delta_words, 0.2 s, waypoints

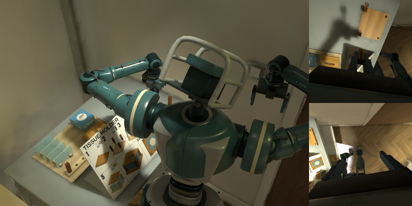R 440 984 1001, 0 100 0, 92 0 -39, 110. L -30 1133 1246, 0 100 1, 81 1 -58, 15. Base. Camera 2117, -2 69 72, 100 3 0

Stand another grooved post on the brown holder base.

R right 0 L right 52 up 7 near 14 tipaway 0 close 15 B500500500
